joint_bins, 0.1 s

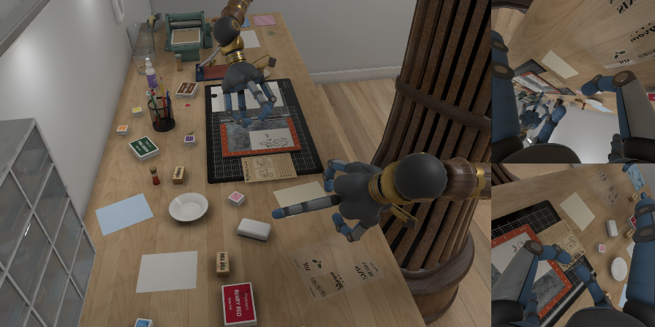R joints 83 68 -116 116 91 -50 39, 518 -230 143, 10 63 -77, 98 -21 -5, 19, tips 0 -18 163, 137 0 165, 0 20 164, -137 0 165. L joints 74 37 -90 107 75 -84 -77, 574 146 142, -1 -66 -76, 27 73 -63, 48, tips 0 34 163, 144 0 159, 0 -34 164, -146 0 157. Torso joints 426. Base. Camera 1074 587 809, -41 -65 -64, -83 56 -5

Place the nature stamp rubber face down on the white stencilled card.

122 135 123 133 110 120 157 5 128 128 128 128 128 128 128 128 128 128 128 128 127 135 122 131 114 123 134 63 128 128 128 128 128 128 128 128 128 128 128 128 128 128 128 128
